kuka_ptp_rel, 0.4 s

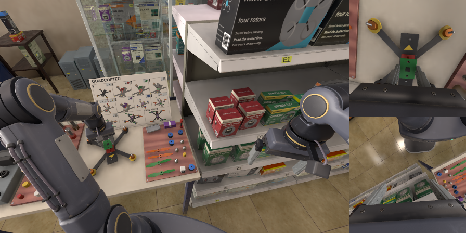R joints -18 -7 3 108 -18 87 23, 307 -204 305, 0 0 -100, 0 100 0, 110. L joints 22 24 -13 101 -16 45 14, 395 443 65, 0 0 -100, -60 80 0, 39. Torso joints 542. Base. Camera 51 19 701, 68 16 -72, 23 -97 0

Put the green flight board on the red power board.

L: PTP_REL {A1 0.21, A2 0.35, A3 0.01, A4 0.04, A5 0.02, A6 -0.42, A7 -0.09}
L: GRIP(28.7)
